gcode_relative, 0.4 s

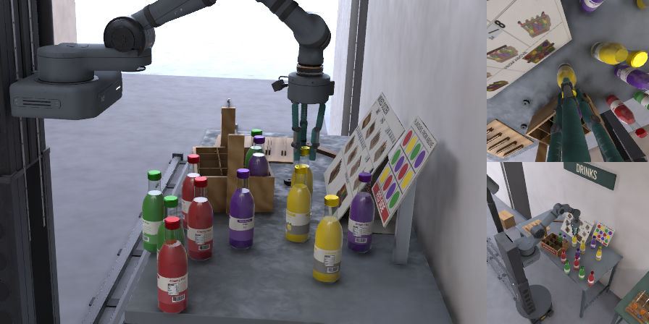R 657 10 164, -1 0 -100, 19 -98 -1, 29. Base. Camera 660 -1590 660, -9 95 -31, 99 11 3

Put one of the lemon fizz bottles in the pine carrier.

G91 G1 X-7.5 Y9.0 Z77.7 A0.0 B0.0 C0.0 S0.2
